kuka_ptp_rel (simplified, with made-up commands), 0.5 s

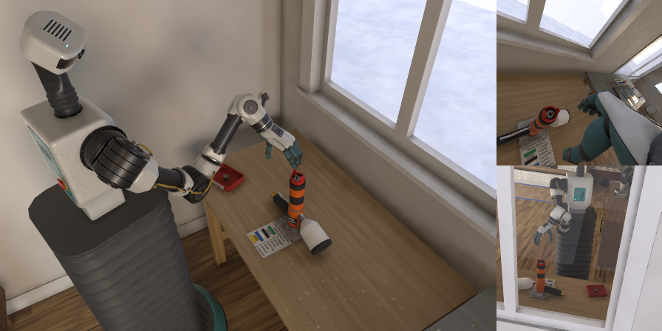R joints 34 -10 100 -46 -110 43, 491 -270 390, 1 0 -100, 44 -90 1, 81, tips 15 -1 124, 21 94 126, 4 95 126, -13 95 122, -28 96 107. Torso joints 454. Base. Camera -222 -911 1213, 49 56 -66, 72 -69 -5

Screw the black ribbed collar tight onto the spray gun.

PTP_REL {A1 -2.61, A2 -0.48, A3 2.97, A4 0.76, A5 0.88, A6 -2.66}
GRIP(81.0)
